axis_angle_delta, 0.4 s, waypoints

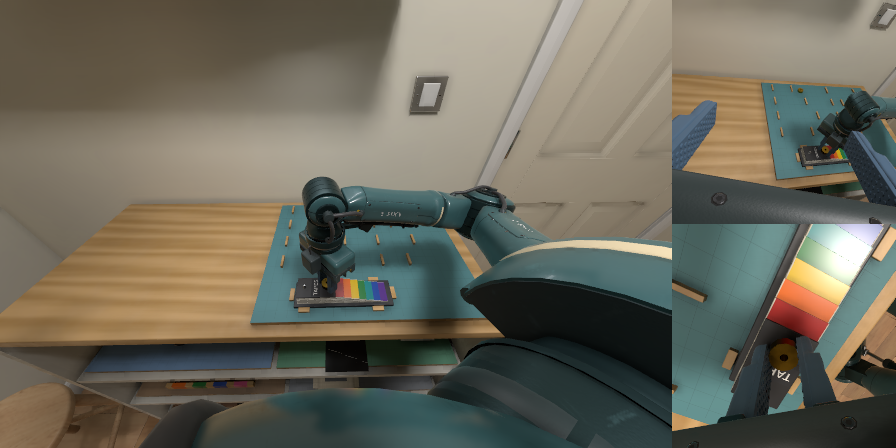R 360 -175 62, 0 -1 -100, -98 -18 0, 23. L 344 134 422, 63 -66 -41, -72 -70 3, 110. Base. Head -31 40. Camera 102 -44 466, 66 -39 -64, -51 -86 0

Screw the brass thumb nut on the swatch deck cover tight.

right position: 0.0 0.0 0.0; gripper: 3.8
left position: 0.0 0.0 0.0
base: 0.0 0.0 0.0
head: 0.2 0.0
